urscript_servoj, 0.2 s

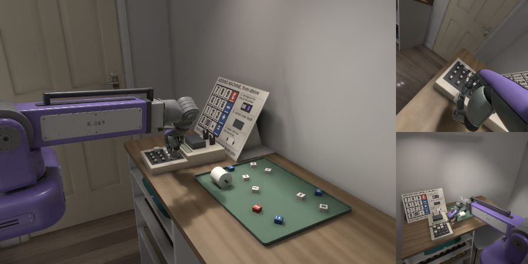R joints -9 83 28 37 -80 -83, 528 195 76, -5 -1 -100, 4 100 -1, 0, tips 18 33 104, 19 62 105, 7 32 70, -8 28 65, -17 31 57. Torso joints 695. Base. Camera 163 -818 558, 40 85 -34, 90 -44 -4
servoj([-0.1657, 1.4561, 0.028, 0.6450, -1.3955, -1.4467])
rq_move(255)
set_thumb([0.018, 0.033, 0.104])
set_index([0.019, 0.062, 0.105])
set_middle([0.007, 0.032, 0.070])
set_ring([-0.008, 0.028, 0.065])
set_little([-0.017, 0.031, 0.057])
set_torso([0.695])
set_base([0.000, 0.000, 0.0000])

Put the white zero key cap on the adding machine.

servoj([-0.2933, 1.4537, 0.033, 0.6454, -1.3267, -1.3278])
set_thumb([0.018, 0.035, 0.102])
set_index([0.020, 0.056, 0.102])
set_ring([-0.008, 0.028, 0.063])
set_little([-0.016, 0.031, 0.058])
